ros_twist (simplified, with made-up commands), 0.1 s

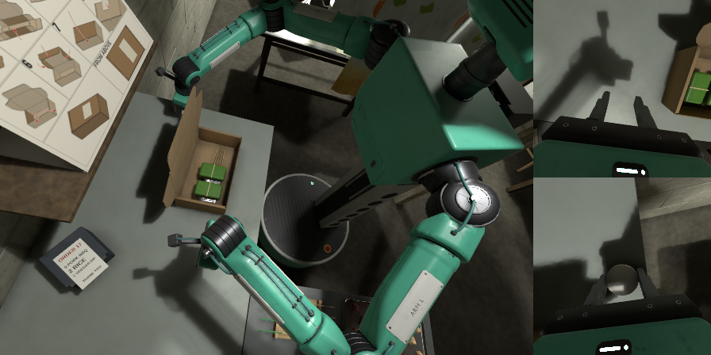R 687 -342 20, 16 -5 -99, -29 -96 0, 54. L 623 233 140, 17 -5 -98, -29 -96 0, 45. Base. Camera 635 343 876, -26 -38 -88, -96 15 23

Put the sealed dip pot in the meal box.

right_twist: {linear: {x: 0.000, y: -0.002, z: 0.017}, angular: {x: 0.00, y: 0.00, z: 0.00}}
right_gripper: {position: 0.051}
left_twist: {linear: {x: 0.000, y: 0.000, z: 0.000}, angular: {x: 0.00, y: 0.00, z: 0.00}}
left_gripper: {position: 0.045}
cmd_vel: {linear: {x: 0.000, y: 0.000}, angular: {z: 0.00}}
